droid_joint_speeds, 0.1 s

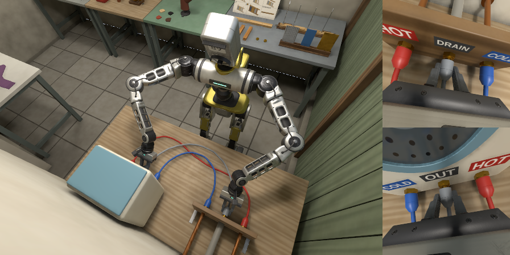R joints 92 45 -122 90 -132 40 -103, 590 -272 65, 61 -3 -79, -6 -100 0, 29. L joints 71 43 -92 83 -136 46 -124, 619 237 59, 64 -3 -77, -5 -100 0, 29. Torso joints 446. Base. Camera 808 225 1172, -44 -28 -86, -41 91 -8

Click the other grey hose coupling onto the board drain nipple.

[-0.02, -0.12, 0.00, -0.23, 0.18, -0.08, -0.15, 0.82, 0.02, -0.13, 0.00, -0.27, 0.14, -0.08, -0.16, 0.82, 0.000, 0.000, 0.000, 0.00]
